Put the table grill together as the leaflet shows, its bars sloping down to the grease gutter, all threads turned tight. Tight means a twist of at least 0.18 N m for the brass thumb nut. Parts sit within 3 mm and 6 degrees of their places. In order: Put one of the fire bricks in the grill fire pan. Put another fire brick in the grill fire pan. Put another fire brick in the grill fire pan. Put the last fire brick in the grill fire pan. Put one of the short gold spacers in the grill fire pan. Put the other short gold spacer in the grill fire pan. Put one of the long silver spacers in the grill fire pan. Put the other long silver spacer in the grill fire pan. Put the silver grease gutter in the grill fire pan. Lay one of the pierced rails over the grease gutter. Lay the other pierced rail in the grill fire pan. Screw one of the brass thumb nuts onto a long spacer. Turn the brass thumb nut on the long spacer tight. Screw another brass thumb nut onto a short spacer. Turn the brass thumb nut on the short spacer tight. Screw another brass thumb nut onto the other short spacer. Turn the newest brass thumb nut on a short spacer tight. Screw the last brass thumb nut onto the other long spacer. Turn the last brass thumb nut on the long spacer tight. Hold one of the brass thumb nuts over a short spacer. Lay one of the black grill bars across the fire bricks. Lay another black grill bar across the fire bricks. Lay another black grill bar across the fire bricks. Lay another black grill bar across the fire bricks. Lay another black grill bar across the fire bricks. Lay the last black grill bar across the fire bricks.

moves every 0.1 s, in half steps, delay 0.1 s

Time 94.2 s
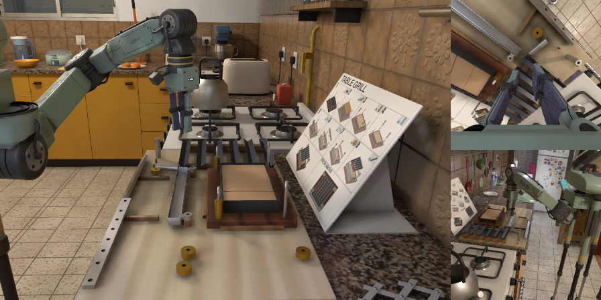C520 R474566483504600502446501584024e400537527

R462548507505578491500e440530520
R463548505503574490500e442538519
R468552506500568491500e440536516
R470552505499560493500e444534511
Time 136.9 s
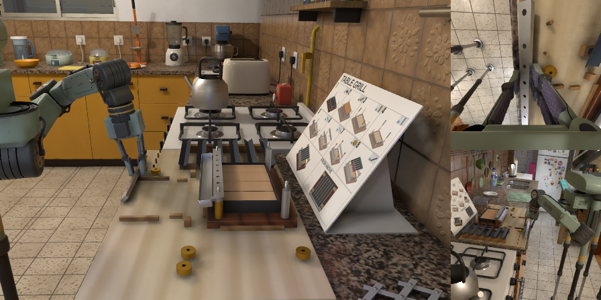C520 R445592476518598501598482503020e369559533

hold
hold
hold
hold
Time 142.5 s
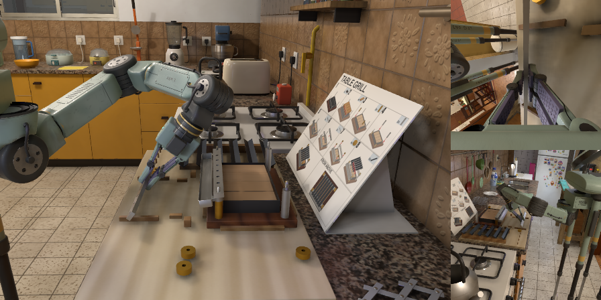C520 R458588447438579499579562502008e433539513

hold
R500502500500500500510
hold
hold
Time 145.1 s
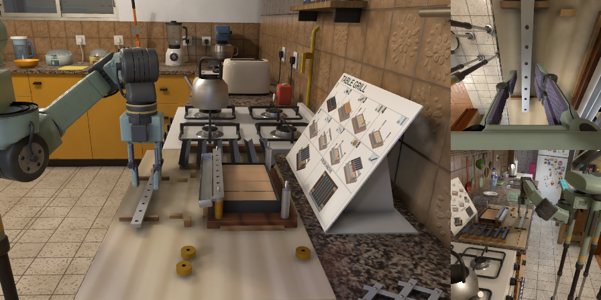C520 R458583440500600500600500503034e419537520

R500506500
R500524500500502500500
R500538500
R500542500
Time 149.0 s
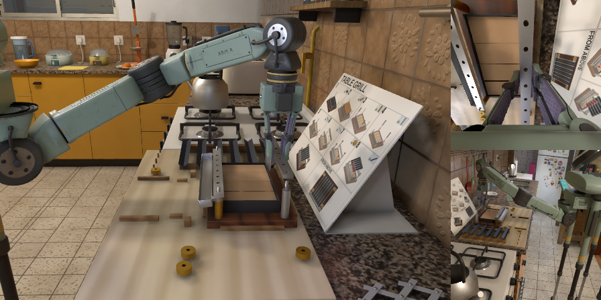C520 R531568445500600500600500503019e456536486

R502508501
R501508503
R499508502
R500508500
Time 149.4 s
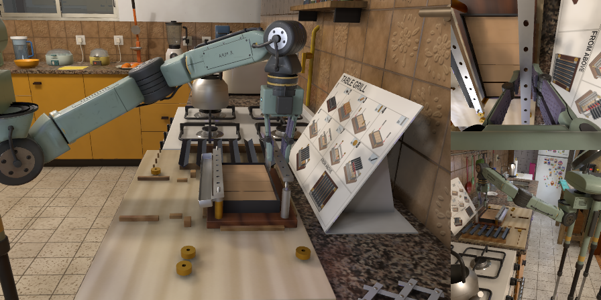C520 R531570445500600500600500503019e456537486

R500508500
R500510500
R500510500497500501500
hold
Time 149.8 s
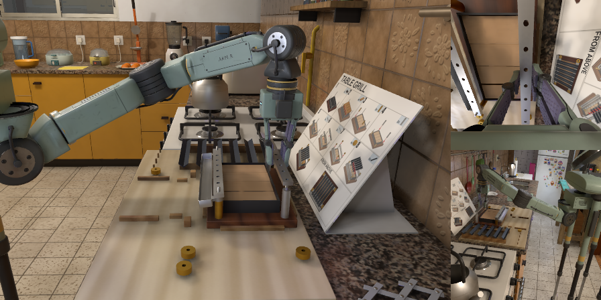C520 R531572445500600500600500503019e456538487

hold
hold
hold
R498508499
R498520499500500500511
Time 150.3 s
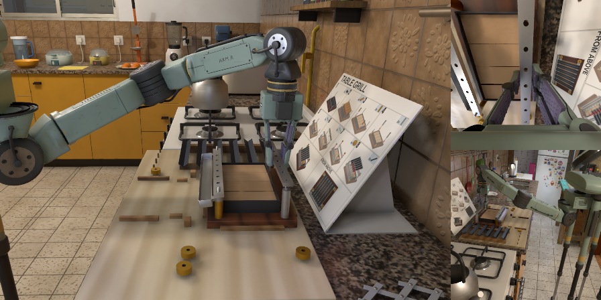C520 R531573445500600499600500503019e456539488

R500518500
R500506500
hold
hold
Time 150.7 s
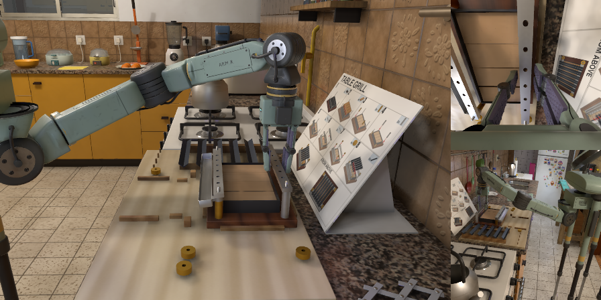C520 R531575445500600499600500503030e456540488

hold
R500498500
R500482500e497484494
R501460498500498500507
R502440483503484499500
R503436465502466501500
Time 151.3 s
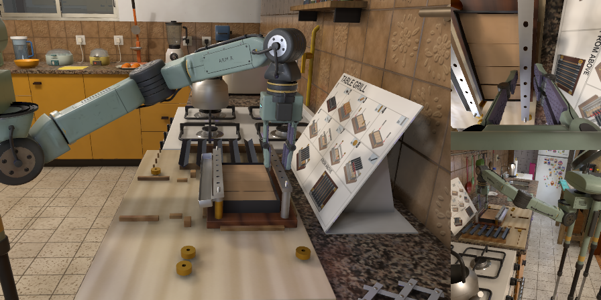C520 R531570445500600499600500504034e456536485

R505452448500446500500
R505474439500434500500e512478452
R506492433502428501500e513482450
R507500431502428501500e513488450
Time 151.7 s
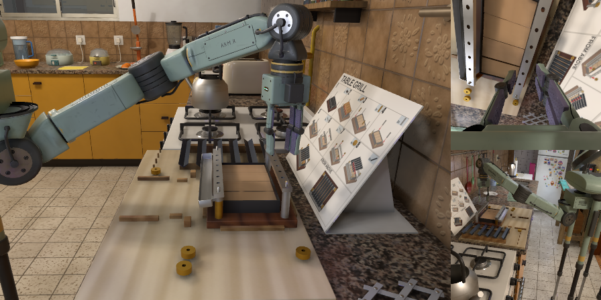C520 R532561434500600500590501543037e459531475

R508508429501428498500e513496455
R507510431501428498500e512498456
R505512430500428500500e513500455
R505512430500426500500e513500450
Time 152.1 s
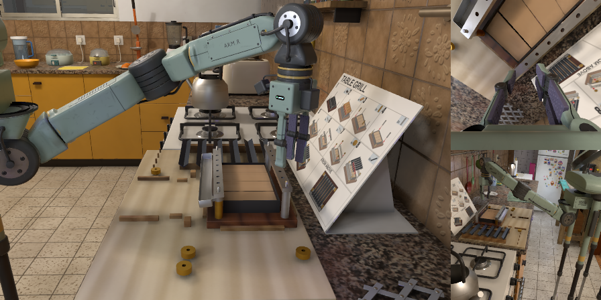C520 R533563420500600500558500581037e462530465

R507512431500426500500e511502449
R507512431500426500500e510502447
R507516431500428500500e508504446
R505522430501428498500
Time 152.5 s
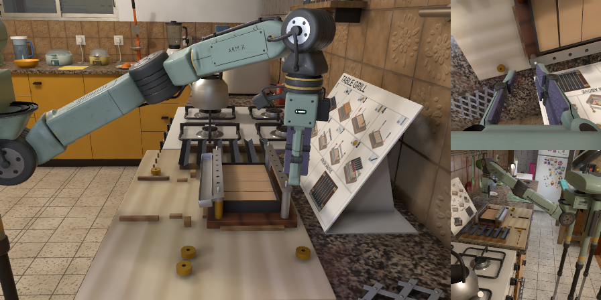C520 R534565405499600500510500600038e464531453

R506532433501430498500
R506542437500434500500
R505560448500444500500
R503568461501456498500
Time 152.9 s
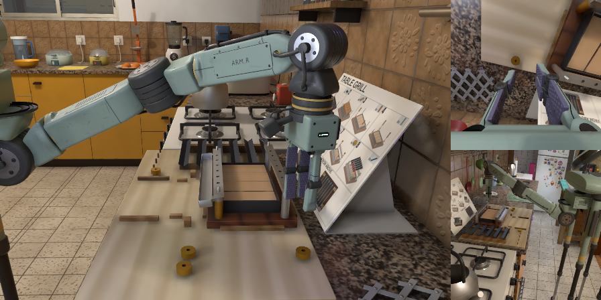C520 R535572392499600500462500593038e467535444

R501564476499474497500e509518505
R500548487498488499500e504512509
R501528498
hold
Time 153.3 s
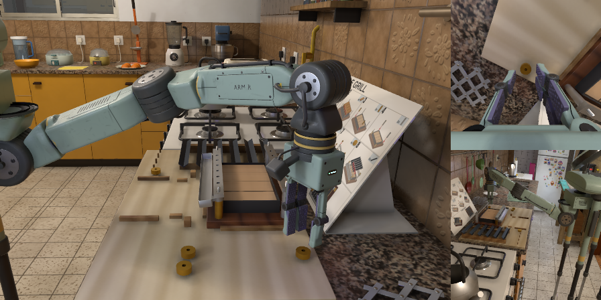C520 R536584387500600500447500585038e468538445

hold
hold
hold
R500514500
R500530500
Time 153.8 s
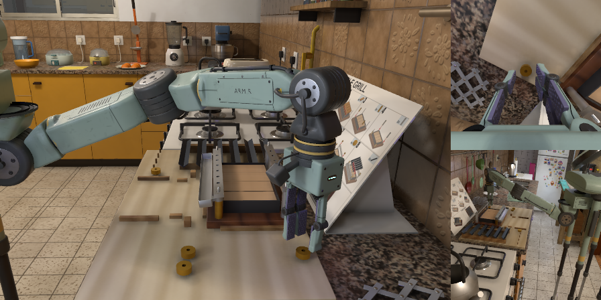C520 R536585388500600500448500585038e468539446

R501538503
R501532503500500500478
R500520500
hold
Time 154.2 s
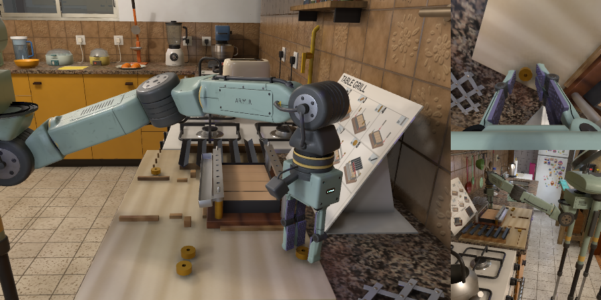C520 R536592388500600500448500585037e469542448

hold
R500500500
hold
hold
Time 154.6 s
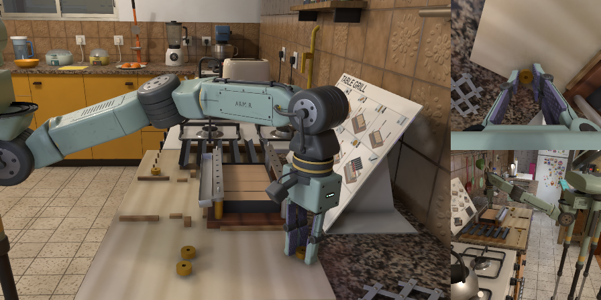C520 R536592388500600500448500585023e469542448

hold
R500500500500500500490
hold
hold
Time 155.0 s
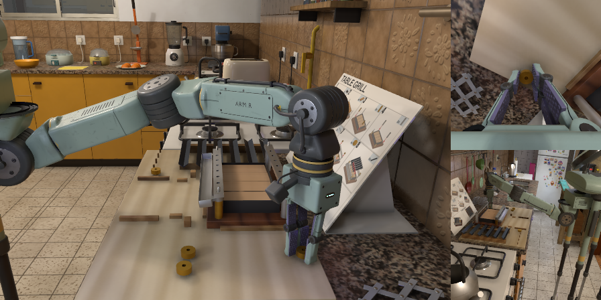C520 R536592388500600500448500585023e469542448

R500498500
R500496500
R500482500
R499466502500496500500
